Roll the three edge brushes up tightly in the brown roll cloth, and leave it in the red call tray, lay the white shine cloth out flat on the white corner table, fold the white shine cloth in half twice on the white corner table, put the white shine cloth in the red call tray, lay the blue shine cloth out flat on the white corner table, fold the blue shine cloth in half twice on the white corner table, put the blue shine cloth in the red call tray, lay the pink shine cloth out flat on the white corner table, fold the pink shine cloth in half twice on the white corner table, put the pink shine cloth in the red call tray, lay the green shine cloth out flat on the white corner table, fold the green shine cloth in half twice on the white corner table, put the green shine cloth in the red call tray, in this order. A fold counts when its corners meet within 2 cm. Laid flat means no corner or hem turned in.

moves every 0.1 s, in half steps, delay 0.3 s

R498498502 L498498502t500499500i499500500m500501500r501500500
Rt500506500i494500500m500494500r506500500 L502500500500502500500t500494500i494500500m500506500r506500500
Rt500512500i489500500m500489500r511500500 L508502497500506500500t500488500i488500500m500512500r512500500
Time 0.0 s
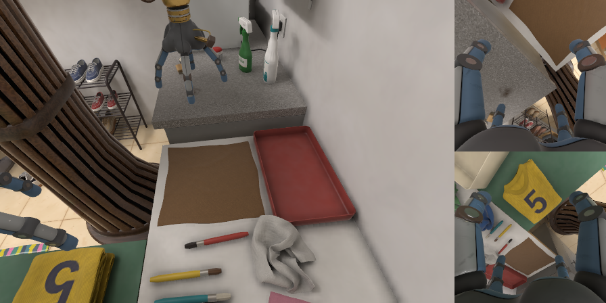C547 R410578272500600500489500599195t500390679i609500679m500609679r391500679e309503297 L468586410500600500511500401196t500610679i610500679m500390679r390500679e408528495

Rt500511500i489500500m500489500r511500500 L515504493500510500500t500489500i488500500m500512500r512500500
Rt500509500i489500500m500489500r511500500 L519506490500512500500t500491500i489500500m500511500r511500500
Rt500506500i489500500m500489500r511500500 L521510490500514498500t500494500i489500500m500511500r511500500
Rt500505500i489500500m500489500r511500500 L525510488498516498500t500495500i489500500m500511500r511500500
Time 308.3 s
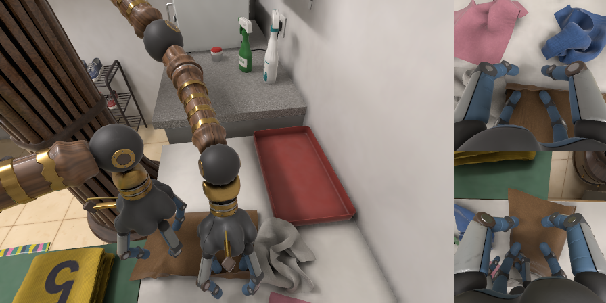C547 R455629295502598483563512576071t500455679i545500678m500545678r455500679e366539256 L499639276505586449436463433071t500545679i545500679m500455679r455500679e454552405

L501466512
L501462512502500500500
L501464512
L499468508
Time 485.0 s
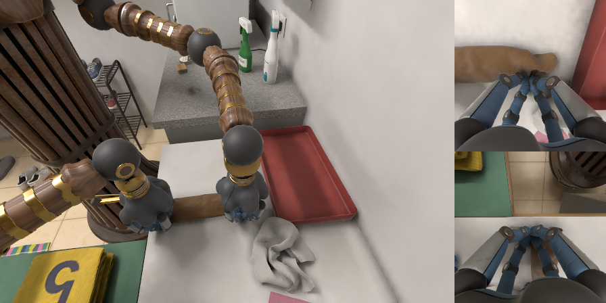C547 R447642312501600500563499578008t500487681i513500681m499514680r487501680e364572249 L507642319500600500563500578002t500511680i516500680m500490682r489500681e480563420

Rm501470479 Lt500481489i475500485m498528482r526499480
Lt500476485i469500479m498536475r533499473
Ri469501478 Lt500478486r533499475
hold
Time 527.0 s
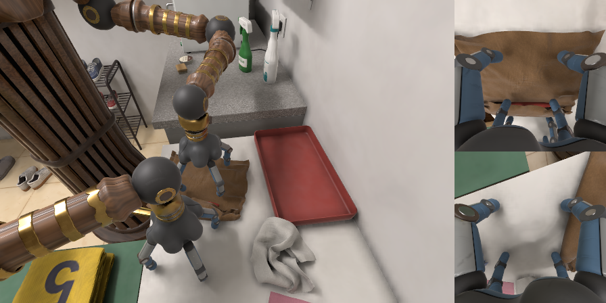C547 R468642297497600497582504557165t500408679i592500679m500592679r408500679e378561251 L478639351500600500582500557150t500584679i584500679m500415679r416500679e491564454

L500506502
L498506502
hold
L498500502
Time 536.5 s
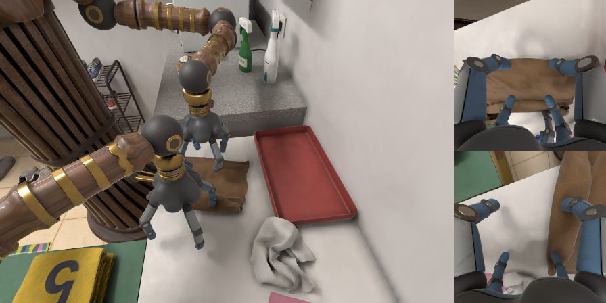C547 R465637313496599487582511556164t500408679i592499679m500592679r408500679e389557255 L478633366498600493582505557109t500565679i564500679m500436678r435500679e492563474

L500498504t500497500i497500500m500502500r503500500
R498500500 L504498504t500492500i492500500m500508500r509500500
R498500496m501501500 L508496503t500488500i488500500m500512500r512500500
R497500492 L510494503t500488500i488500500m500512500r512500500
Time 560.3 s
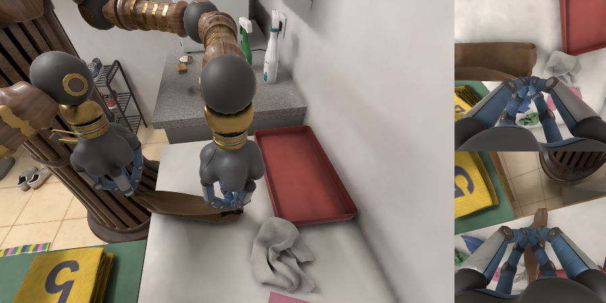C547 R434608319499600494582504557000t500490678i511502679m498506679r488497677e366556247 L501607308500600491582505557005t500509680i507497680m501485677r493497680e480545417

R494504472502500498500e459478493 L494506472494500496500
R494504472 L496506474494500496500
R494506474502500500500 L496506476494500496500
R496508476502500500500 L494506478496500496500
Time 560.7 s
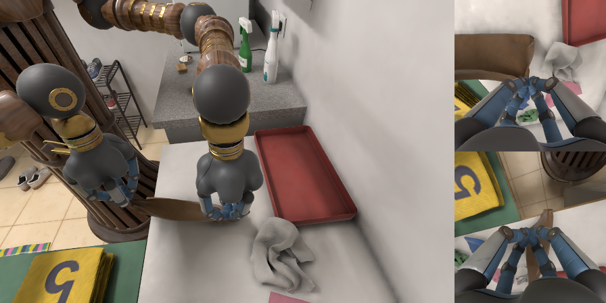C547 R433609313499600495582504557000t500490678i511502679m498506679r488497677e357548245 L500609301502599487582505557005t500509680i507497679m501485677r493497680e478546413

R496508480 L496508480496500496500
R494508480 L497508482494500496500
R495508482502500500500 L497510482494500496500
R497510482 L497510482494500498500
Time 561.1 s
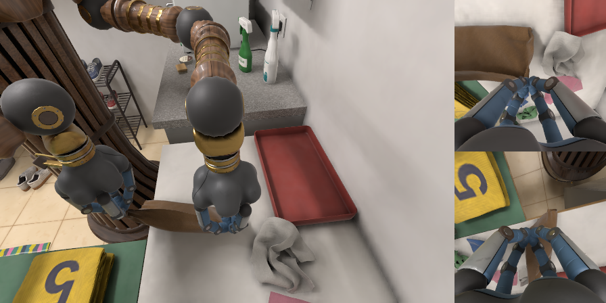C547 R432611307499600497582502557000t500490678i511502679m498506679r488497677e351550245 L500611295505599484582505557005t500509680i507497679m501485677r493497680e476547409

R496512480 L497512482494500498500
R497514482 L497514484494500498500
R497514484502500498500 L497514484494500498500
R497514484 L497514486494500498500
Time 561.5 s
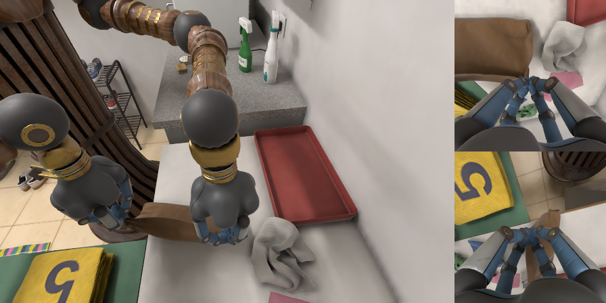C547 R432614302499600498582502557000t500490678i511502679m498506679r488497677e346552244 L500614291506598480582506556005t500509680i507497679m501485677r493497680e475549407

R497514484 L497514486492500499500
R497514486500500500500 L497514486492500499500
R499514488 L499514488494500498500
R499516488e492508501 L497514490496500498500
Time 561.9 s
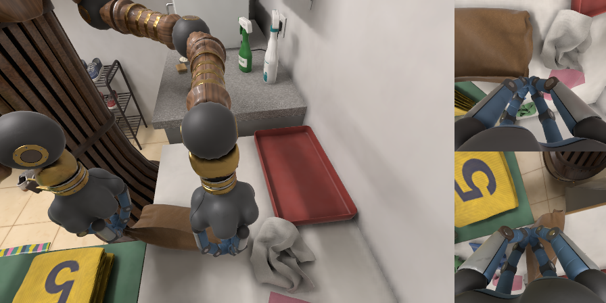C547 R431617298500600499582500557000t500490678i511502679m498506679r488497677e342555245 L499617286507597476583508556005t500509680i507497679m501485677r493497680e474552406

R497518488e492504501 L497516490496500498500
R497516490 L497518490494500498500
R499518492 L499520492494500498500
R499520492 L500520494496500498500e491510493
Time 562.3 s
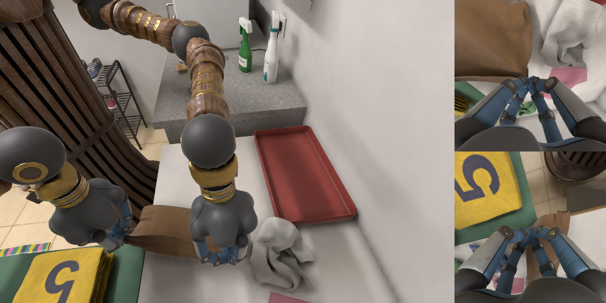C547 R431621294500600500582500557000t500490678i511502679m498506679r488497677e340557245 L499621283508596473583509556005t500509680i507497679m501485677r493497680e473555405

R499520492 L500518494496500498500e493504491
R498518494 L498516494496500498500e493508493
R498514496 L498512498e491514493
R500508496 L498508498498500498500
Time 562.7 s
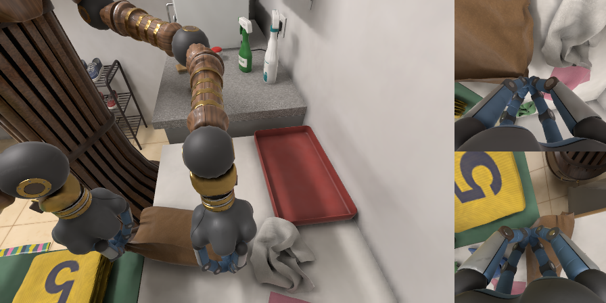C547 R431626292500600500582500557000t500490678i511502679m498506679r488497677e338559245 L499626280509595469583510555005t500509680i507497679m501485677r493497680e472557405

hold
R498500502
L498498504
hold
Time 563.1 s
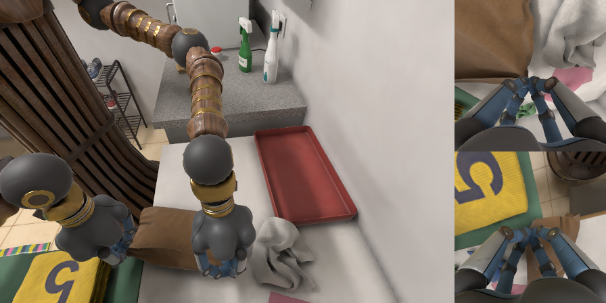C547 R431629290500600500582500557000t500490678i511502679m498506679r488497677e338561245 L499629279510594468583510555005t500509680i507497679m501485677r493497680e472558405

hold
L498498502
hold
R500500502 L498500502
R502504500502500500500 L500504500
R502506500 L502506500498500500500
R502508500 L502508498
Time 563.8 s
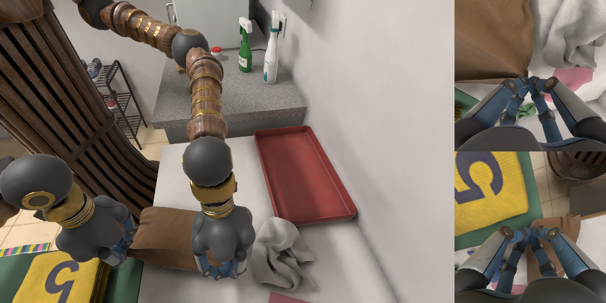C547 R431629290500600500582500557000t500490678i511502679m498506679r488497677e337561245 L499629279510594468583510555005t500509680i507497679m501485677r493497680e472559405

R504508498 L502508498
R504508498 L502508498
R502506496 L502504498498500500500
R502502496t500519488i470498480m502472479 L502502496i470503478
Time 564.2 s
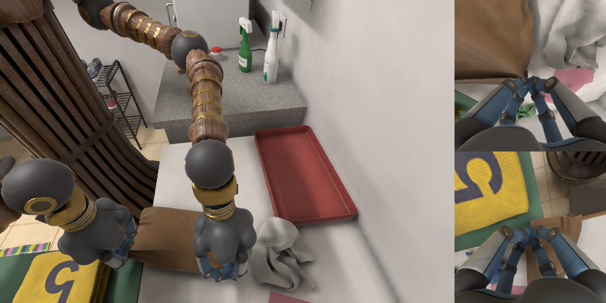C547 R432631290500600501582500557000t500490678i511502679m498506679r488497677e338562245 L500631278509594467583511555005t500509680i507497679m501485677r493497680e471560404

R500500496t500510492i481498486m502483486r515503489 L500500496t500488490i482503485m499515490r520503485
R500498496t500492498i503498496m502507497r495503498 L498498496t500507497i510503499m499498498r495503495
R499498492t500484501i520498501m502523500r482502502 L500496494498500500500t500519500i524503502m499485502r478503499
R499498490t500479502i521497501m501526501r481502503 L499496492t500518501i524502502m500482504r476502502
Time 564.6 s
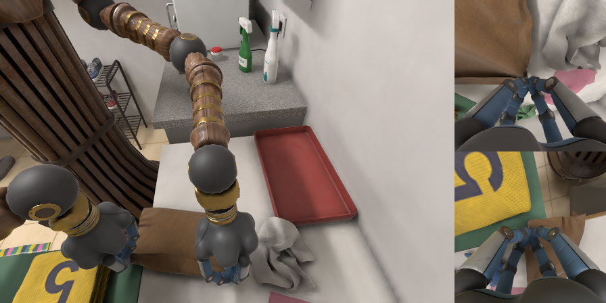C547 R433633288500600501582500557000t500490678i511502679m498506679r488497677e338563246 L501633277509594467583511555005t500509680i507497679m501485677r493497680e470561402

R499498492t500484502m500520503 L497498492496500498500t500515501i518501501m500486504r480501502
R499498492t500493500i507500500 L497498492
R499498492 L500498494
R497498492m500501500 L498498494498500500500i501500500r498500500
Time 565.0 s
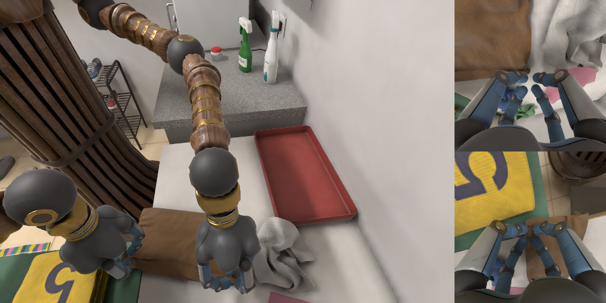C547 R433633286500600501582500557035t500472679i528500679m500526678r473499678e337563246 L501633274509593466583512555036t500527679i527500680m500472678r474500679e468561401

R498498496 L498498496
R500496500t500497500i503500500m500503499r496500500
R500492502t500492500i509500500m500509500r491500500 L498492502
R500486502t500486500i514500500m500514500r486500500 L500488504
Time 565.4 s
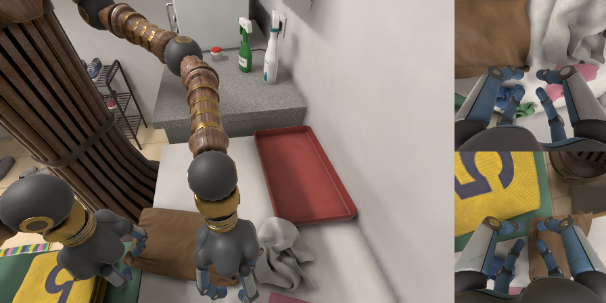C547 R433633284500600501582500557044t500468679i532500678m500532679r469500678e336563246 L501633272509593464583513555043t500531679i532500679m500469679r469500679e467561399

R502480504t500484500i517500500m500518500r483500500 L500480506
R504474506t500483500i518500500m500519500r482500500 L500476506
R508470505t500483500i519500500m500519500r481500500 L502472506502500500500
R508472505t500482500i519500500m500519500r481500500 L503470508
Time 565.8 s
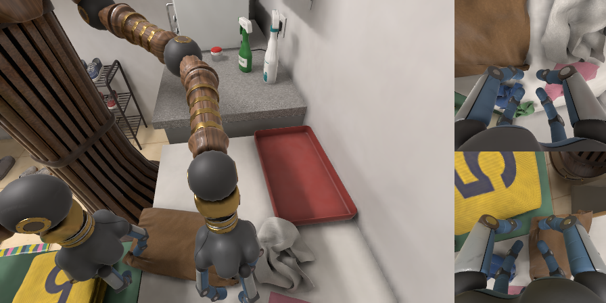C547 R433631284500600501582500557065t500457679i542500678m500542679r458500678e336561245 L501632272509593464583513555043t500531679i532500679m500469679r468500679e467560399

R506478506t500482500i519500500m500518500r481500500 L503474508504500502500
R508484505t500482500i519500500m500518500r481500500e516490499 L503480508
R508492505t500483500i518500500m500518500r481500500e514494499 L501482510504498500500
R509496507t500483500i518500500m500519500r481500500e512500499 L503484516504498500500
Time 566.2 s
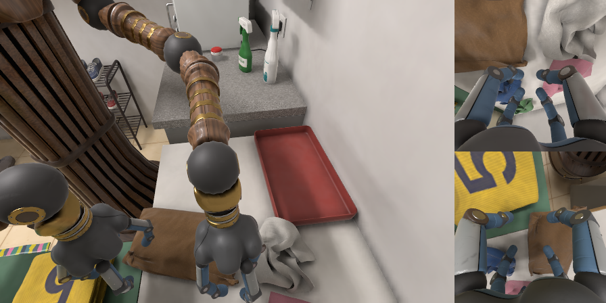C547 R435625284500600501582500557110t500435679i564500679m500564679r436500679e339559245 L502626273509593465583512555043t500531679i532500679m500469679r468500679e467557399

R511498507t500487500i514500500m500514500r486500500e514500499 L504486522504498502500
R512500505498502500500 L504488528504496502500
R512500505 L505488534504496502500e511490511
R515500507498500500500 L505488540504494504500
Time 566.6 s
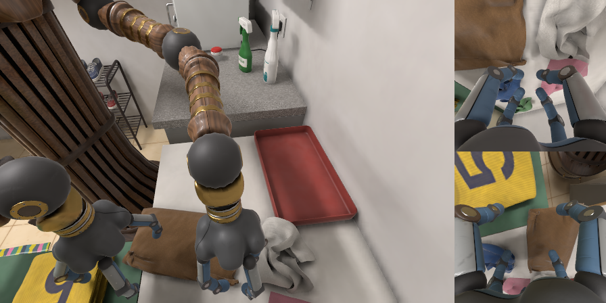C547 R437624285500600501582500557154t500413679i587500679m500587679r413500679e342557245 L503623275509594468582511556043t500531679i532500679m500469679r468500679e468555399

R515500507 L506486544506492504500
R517500507496500500500 L506488550506492504500
R516500505496500500500 L506488552506492504500
R519500507496500500500 L506490556506492506500
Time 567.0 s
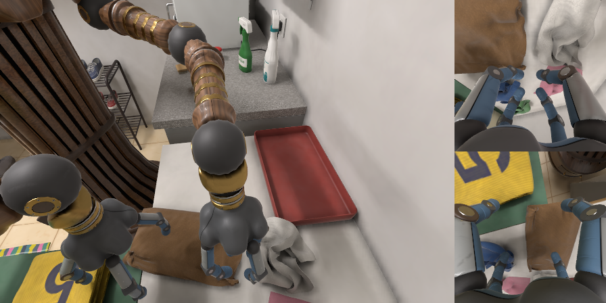C547 R440625286500600499582501557164t500408679i592500679m500592679r408500679e346557245 L504621283509596472579511560043t500531679i532500679m500469679r468500679e473553405

R519502507496500500500 L505490558508492505500e516494527
R519502507 L505490560508490505500e518488529
R519502507496500500500 L505488562508490503500
R519500507496500500500 L507490564508490505500
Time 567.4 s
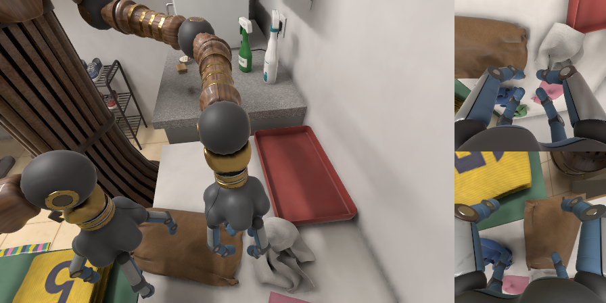C547 R444625287499600497582503557164t500408679i592500679m500592679r408500679e351556245 L506619294508597477575510565043t500531679i532500679m500469679r468500679e479552414

R519498509496500500500 L507488566508490505500
R519502507496500500500 L507492568508488505500
R519502507496500500500 L505492566506488506500
R519502507496500500500 L505492564508490505500e513494535
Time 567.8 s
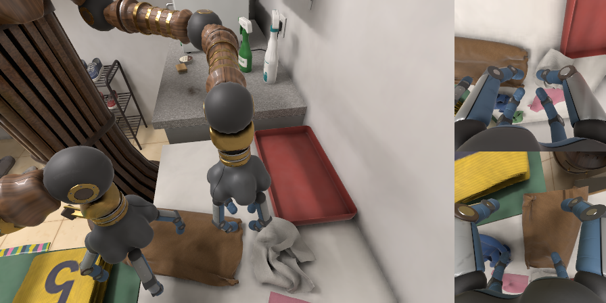C547 R449626287498600494582505557164t500408679i592500679m500592679r408500679e357557246 L507617308507598483569508572043t500531679i532500679m500469679r468500679e484551424

R517502507496500500500 L505494564508490505500e512488529
R517502507496500500500 L505492562508490503500e511498533
R516502505 L505494560506490504500e511504533
R516502505496500500500 L504492556506490506500e509498531
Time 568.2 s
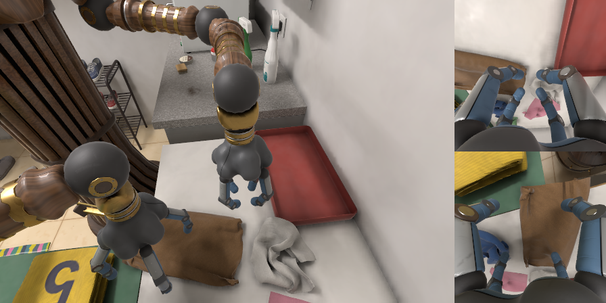C547 R453627288498600492582507556164t500408679i592500679m500592679r408500679e363556247 L509615322505599489563506578043t500531679i532500679m500469679r468500679e488550434

R514502505 L504494554506490506500
R512500505496500500500 L504494552506490504500
R510500505 L504494546506492504500
R510500505498500500500 L503494542506494504500
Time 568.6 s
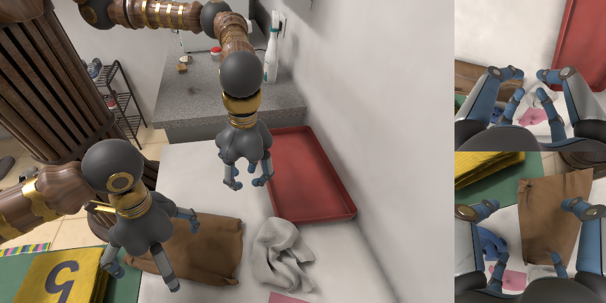C547 R457628289497599489582509556164t500408679i592500679m500592679r408500679e368556247 L510614335503600493556504583043t500531679i532500679m500469679r468500679e491549444

R510500503498500500500 L503496538504494502500
R508500505 L503496532504494502500
R504498506498498500500 L502496526e502494506
R502498504e512494503 L499496518502498502500
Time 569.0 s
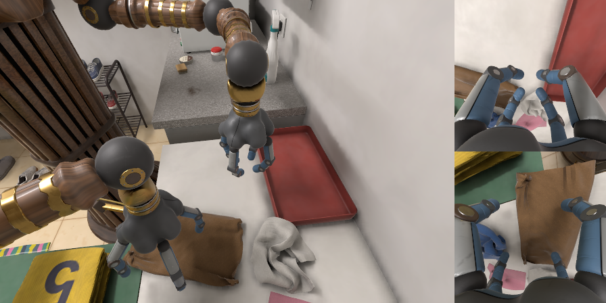C547 R460628289496599488582510556164t500408679i592500679m500592679r408500679e371556248 L511614344501600497551502586043t500531679i532500679m500469679r468500679e492550450

L499496512
R500496502
hold
hold
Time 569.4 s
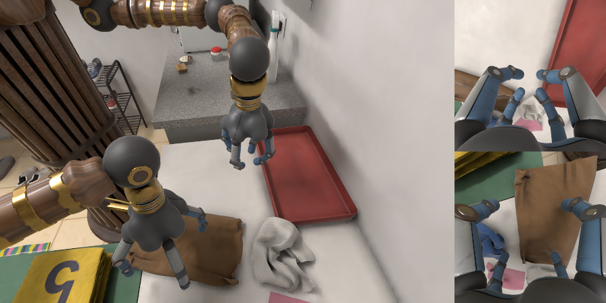C547 R461628290496599487582511557164t500408679i592500679m500592679r408500679e373554249 L511613349500600499549501587043t500531679i532500679m500469679r468500679e493547453

R500498502t500505500i497500500m500498500r503500500
R498500504t500511500i492500500m500492500r508500500 L498498502
R498502504502500500500t500513500i488500500m500489500r512500500
R498502504i488500500m500489500r512500500
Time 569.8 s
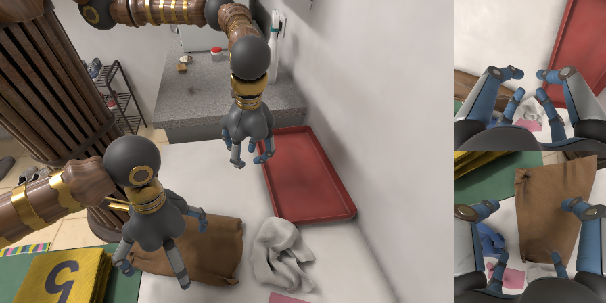C547 R461628290496599487582511557163t500409679i592500679m500591679r408500679e373555249 L511613349500600499549501587043t500531679i532500679m500469679r468500679e492548453

R500502504504502500500i488500500m500488500r512500500
R500504506t500502500i488500500m500488500r512500500
R498504506504500498500t500504500i488500500m500488500r512500500
R498504506t500507500i488500500m500488500r512500500
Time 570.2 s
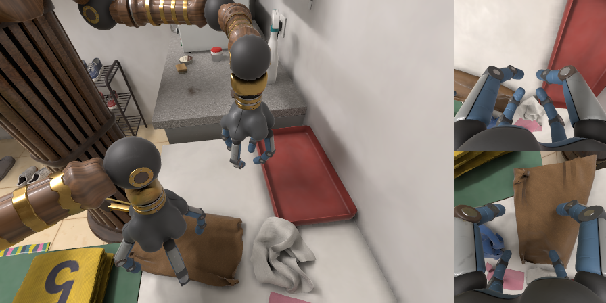C547 R461629290496599489582509556138t500421679i578500679m500579679r422500679e372556249 L511613349500600499549501587043t500531679i532500679m500469679r468500679e492548452

R500504504504500500500t500508500i488500500m500488500r512500500
R500504506504500500500t500510500i488500500m500488500r512500500
R500504506t500512500i488500500m500488500r512500500
R498504506504500498500t500512500i488500500m500488500r512500500
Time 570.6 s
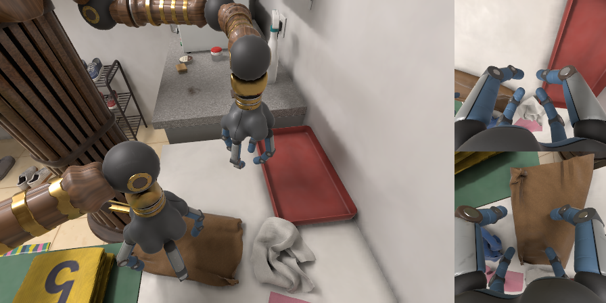C547 R462631291497600492582507557116t500428679i564500679m500564679r436500679e371558249 L511613349500600499549501587043t500531679i532500679m500469679r468500679e493548452

R498504506t500512500i488500500m500488500r512500500
R498504506504500500500t500512500i495500500m500494500r505500500
R500504506t500512500i495500500m500495500r505500500
R500504504502500500500t500503499i494500499m500494499r506500499
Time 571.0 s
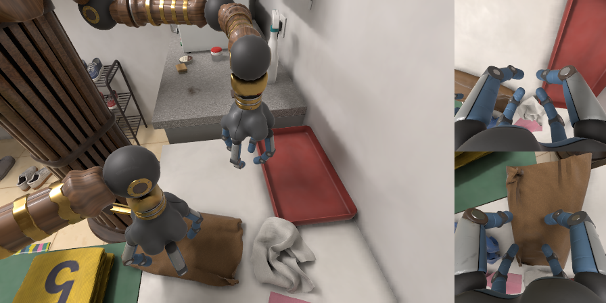C547 R462632292498600494582505557088t500443679i549500679m500550679r451500679e370560249 L511613349500600499549501587043t500531679i532500679m500469679r468500679e493548452

R498504506502500500500t500508497i484500495m500484495r516500495
R498504506502500498500t500501500i499500500m500499500r501500500
R498502506504500498500t500507499i494500498m500494498r506500498
R498502504t500500502i508500503m500508503r492500503
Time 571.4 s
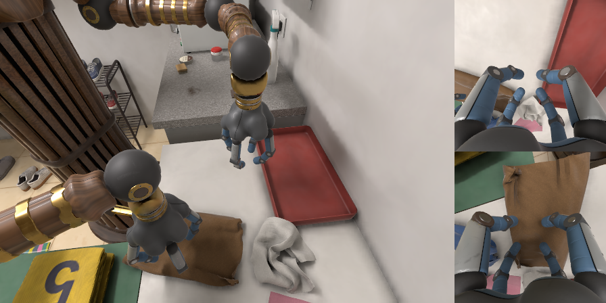C547 R462634293498600496582504557069t500452678i541500678m500541678r459500678e370561249 L511613349500600499549501587043t500531679i532500679m500469679r468500679e493548452

R500502504502500500500t500500501
R500504506502500500500i506500502m500506502
R500504506502500500500
R498502506502500500500
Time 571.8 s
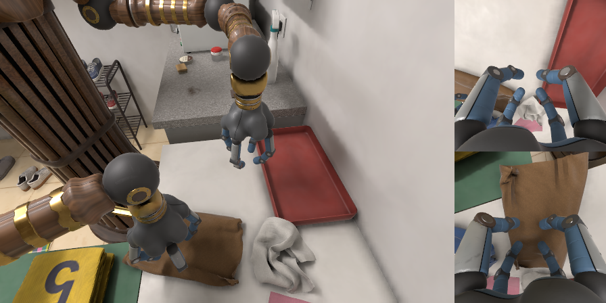C547 R462635293498600499582502557067t500456679i542500679m500542679r458500679e369563249 L511613349500600499549501587043t500531679i532500679m500469679r468500679e492548452

R498502506504500500500
R498502506
R498504504
R500504504502500498500
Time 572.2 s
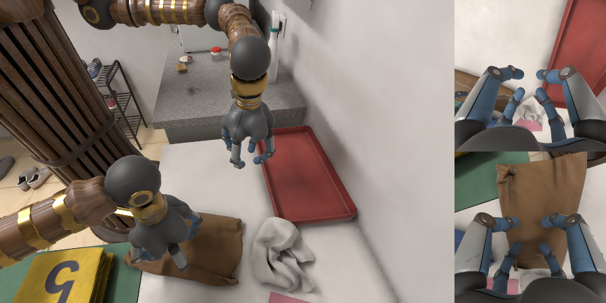C547 R462636295499600501582501557069t500456679i544500679m500544679r456500679e369564249 L511613349500600499549501587043t500531679i532500679m500469679r468500679e493548452

R500502506
R498502506502500500500
R498502504
R500504504
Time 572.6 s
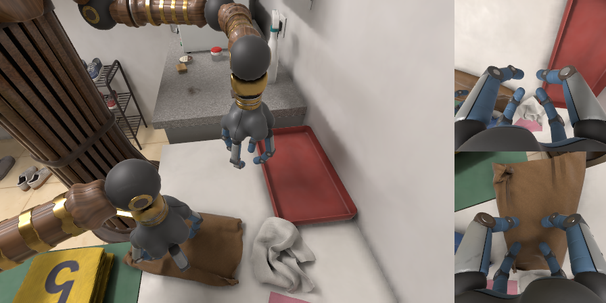C547 R462637295499600502582499557069t500456679i544500679m500544679r456500679e368566249 L511613349500600499549501587043t500531679i532500679m500469679r468500679e493548452

R500504504
R498504504
R498504502
R498506502
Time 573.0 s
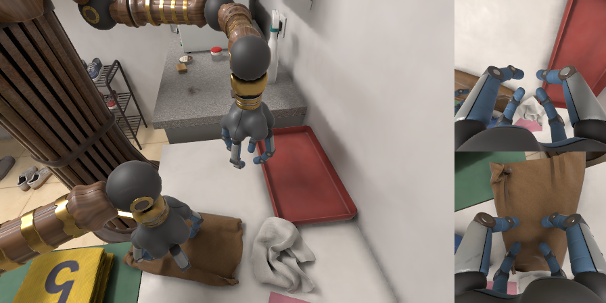C547 R462638296499600503582499557069t500456679i544500679m500544679r456500679e369566249 L511613349500600499549501587043t500531679i532500679m500469679r468500679e493548452

R498506504
R498506504
R500506502
R500508502e504504502
